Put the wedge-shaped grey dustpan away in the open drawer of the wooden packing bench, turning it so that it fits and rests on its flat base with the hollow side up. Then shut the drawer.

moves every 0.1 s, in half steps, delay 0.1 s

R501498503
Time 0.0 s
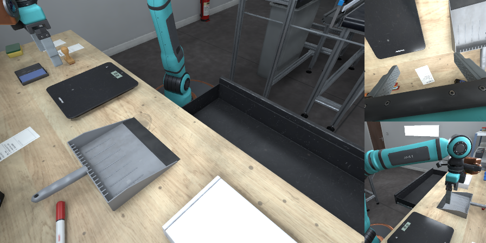C545 R406567383500600500567500426110

R505502489
R511510468500500500491
R521524437
R530536411500500500488
R538544392
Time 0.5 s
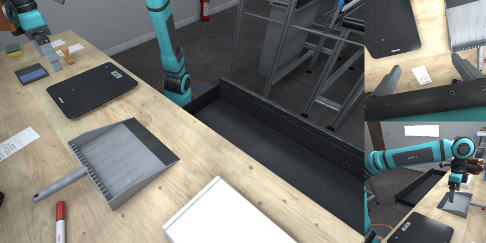C545 R408569377500600500567500426092

R539546384500500500490
R540546380
R540546380498498499489
R539548382
R539550382498498499491
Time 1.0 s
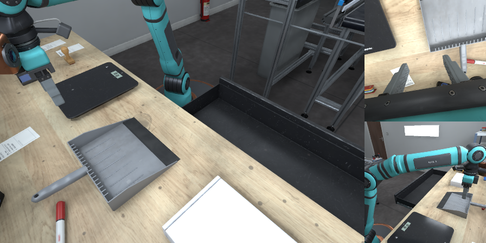C545 R416579352500600500567500426069

R539554384
R538558386
R534566395
R532574405
R524572430
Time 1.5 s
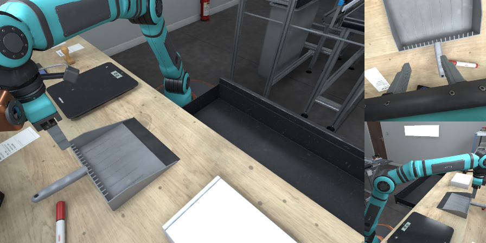C545 R424592328500600500568500426060

R516560457
R508538481
R502518496
hold
hold
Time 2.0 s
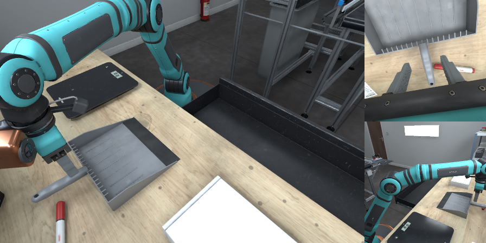C545 R427602320500600500568500426060

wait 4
R500492504
hold
hold
hold
R500496504
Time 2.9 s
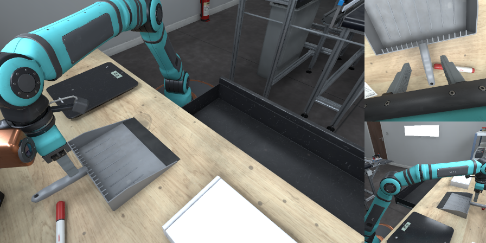C545 R427602321500600500568500426060

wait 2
R499516502
R499540502500502500489
R499568502
R499582502499502502495
R499578502
R499562502
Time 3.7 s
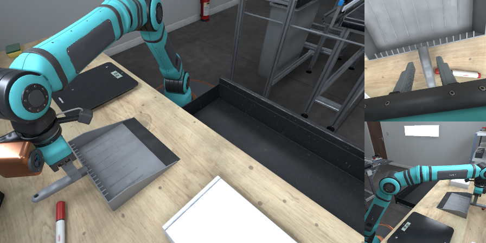C545 R427611321500600500567500426044

R500536504500500500500
hold
hold
R499498502500500500460
R499498502500500500460
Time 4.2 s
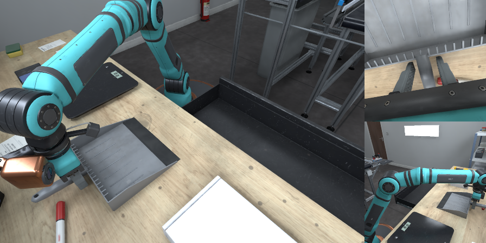C545 R427620321500600500567500426044

R499498502500500500460
hold
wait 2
R501470503
R505442504500498500500
R520406510500492500500
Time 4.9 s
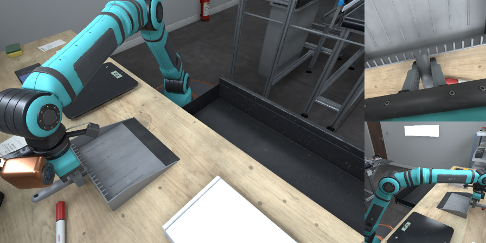C545 R426620320500600500567500426022

R543388517501482498500
R576400527501472498500
R604426536501464498500
R625458542501460498500
R634478548501458498500
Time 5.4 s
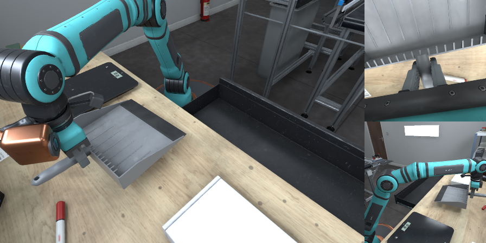C545 R437602324499600500577501436022

R636490547501456498500
R638494548501456498500
R638494548501456498500
R638496548502458496500
R638496548503458497500
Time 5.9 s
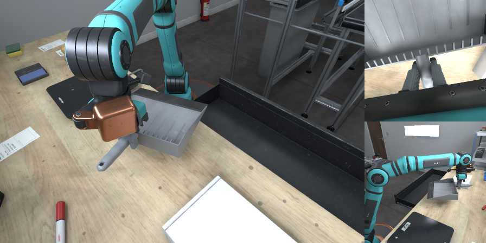C545 R465599333499600499593501463022

R637496550503458497500
R638496548503456499500
R637494550501456498500
R636494547501456498500
R636494547501458498500
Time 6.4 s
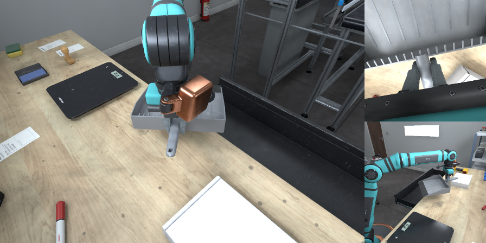C545 R493600342499600499600501494022

R636494547503458499500
R638496548503458499500
R638496548503456499500
R637496550503456499500
R637496550503456499500
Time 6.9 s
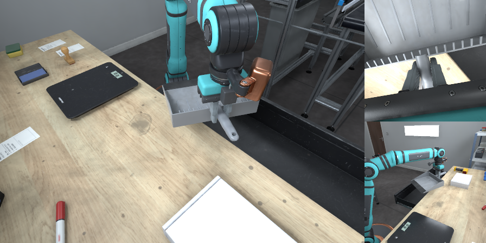C545 R522599352499600499597501524022

R636498547503458499500
R636504547503458499500
R634516546503458499500
R624536544503458499500
R608554538503462499500
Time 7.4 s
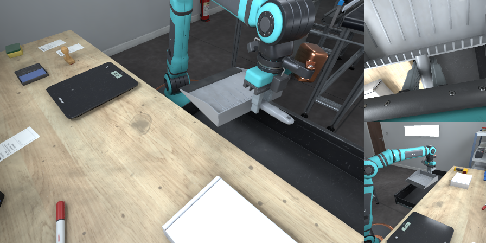C545 R550601361500600499585501553022

R574558526
R541550517502488501500
R516530509
hold
hold
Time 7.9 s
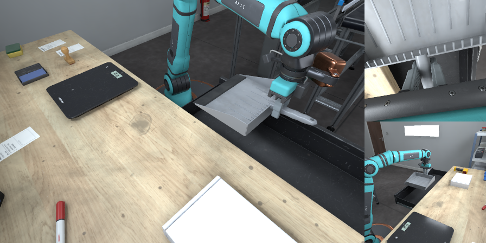C545 R565611366500600500574500567022

hold
hold
R499518502
R498544499
R498580499
R498604499
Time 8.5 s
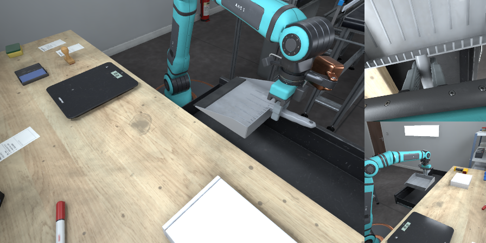C545 R565615366500600500574500567022

R499622502
R498630504
R498632504
R498626504
R499606502
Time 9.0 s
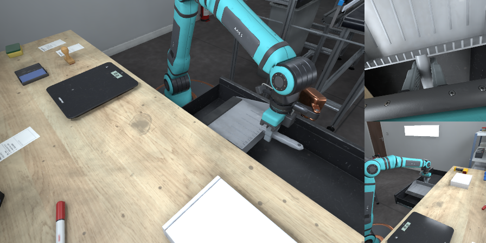C545 R565640365500600500574500567022

R500584504
R500556504
R500534504
R499514502
hold
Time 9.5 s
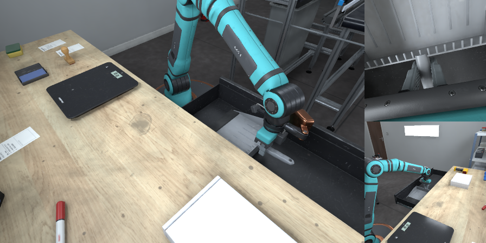C545 R565658366500600500574500567022

hold
hold
R501500503498500499524
hold
hold
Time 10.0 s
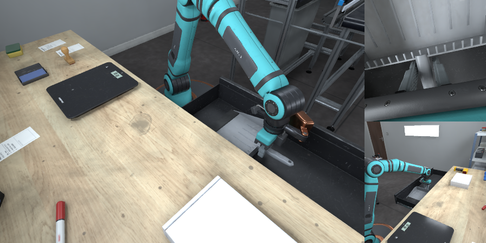C545 R565658366499600501574500567041

hold
hold
hold
R499472502
R499444502
R499404502493500506500
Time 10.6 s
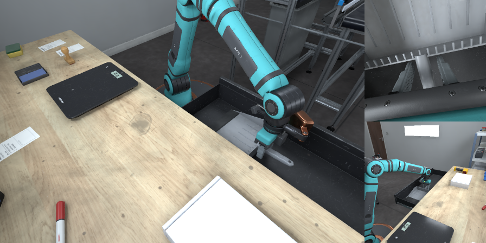C545 R565657365500600500574500567046

R501382503488500513500
R516372509480500522500
R536376519475500529491
R564398533469500533500
R588426544469500535478
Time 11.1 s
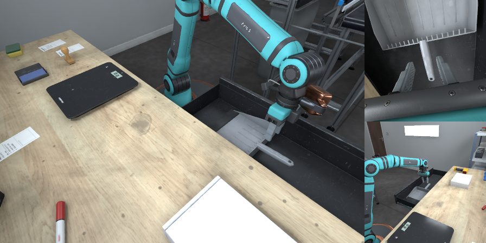C545 R568634367488599489573517566037

R604456553469500535500
R611476556469500535487
R614486559469500535500
R616490560469498535500
R618492561469498535500
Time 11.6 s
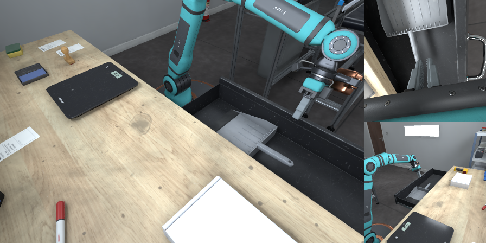C545 R589626377464588468565548559009

R618492561469500535500
R616504560469500535500
R609518555469500533503
R591552546469500533503
R569582532469500533497
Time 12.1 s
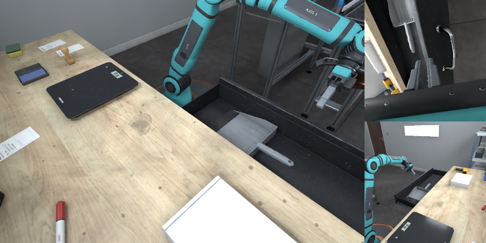C545 R613627389445567450550574545012

R540604518469500533500
R517608507472500532500
R503590499480500522500
R496566498488500513500
R494536498
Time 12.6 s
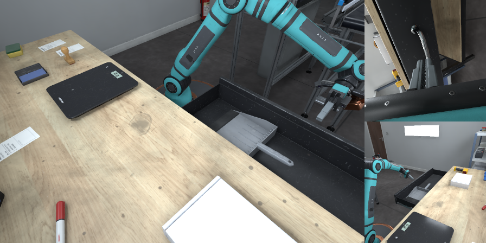C545 R620646392434545440533589530005

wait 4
R499498502
hold
R498500499
hold
hold
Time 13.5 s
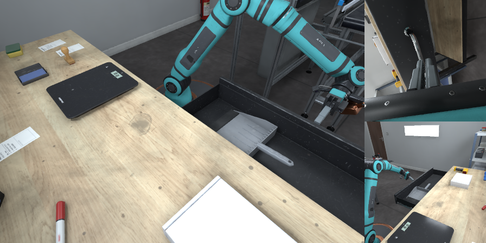C545 R620651392433542439531591528005

hold
hold
R490496494
R481496484
R473496476
R470496473
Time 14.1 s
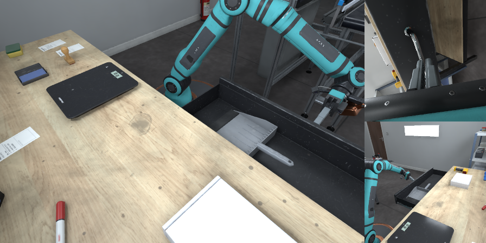C545 R618651390433542439531591528005

R465496469
R457496463
R441498448
R425498435
R413498423
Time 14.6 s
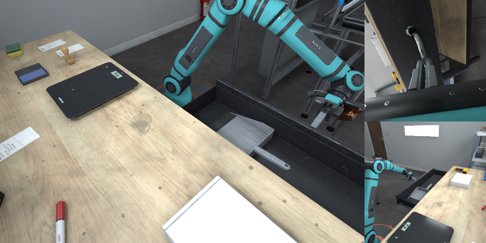C545 R610650383433542439531591528005

R401498414
R397498408
R395498408
R395496408
R394498409
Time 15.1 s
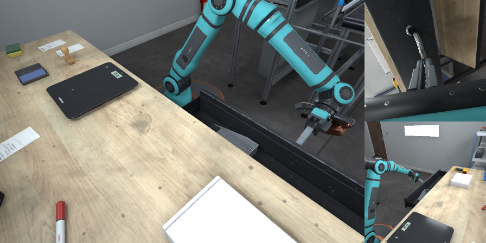C545 R590651364433542439532591528005

R394498409
R396498410
R396498410
R396498410
R401498414
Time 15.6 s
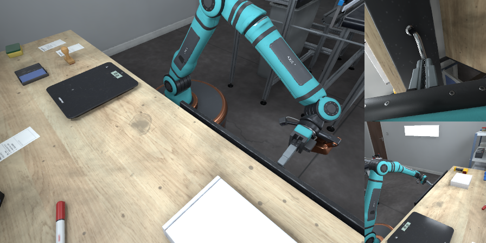C545 R569651345433543439532591528005

R410498420
R425498435
R439498447
R457496463
R469496475
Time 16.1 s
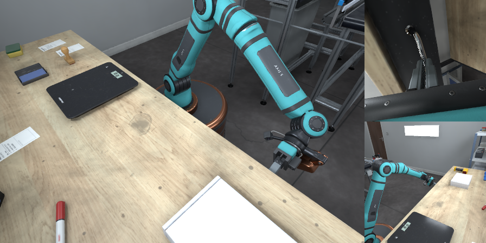C545 R552651330433542439532591528005

R479496483
R483496489
R490496494
hold
hold
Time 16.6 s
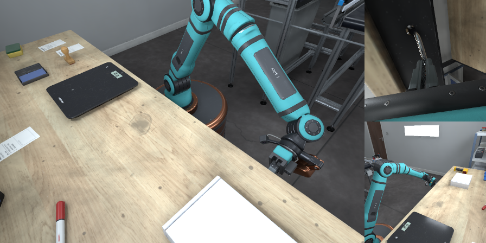C545 R549650327433543439532590528005

R514486512
R535474531500500500540
R563456558499500502540
R581444576499500502540
R578448573500500500540
R565458559500500500534
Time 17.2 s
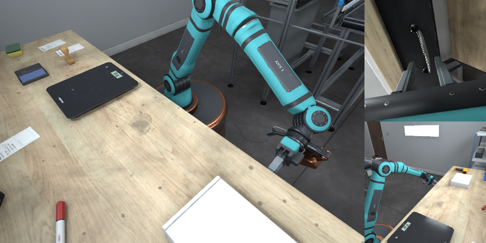C545 R556645334433542439531591528046

R539474537
hold
hold
hold
R499496502
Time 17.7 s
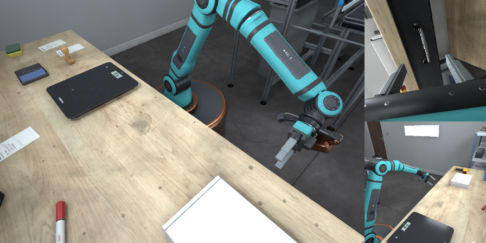C545 R565640342433542439531591529080

hold
hold
hold
hold
hold
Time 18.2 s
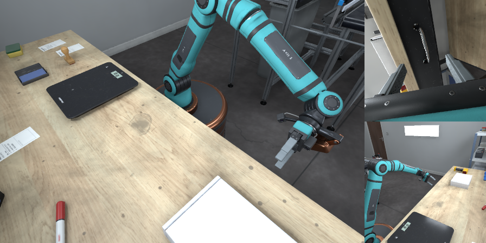C545 R565640342433542439531591529080

hold
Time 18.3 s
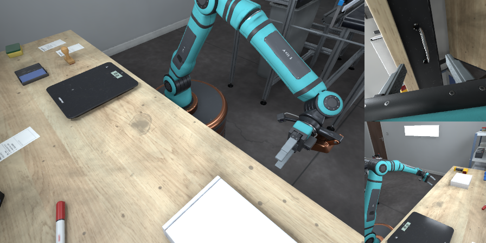C545 R565640342433542439531591529080

hold
hold
hold
hold
hold
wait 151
done
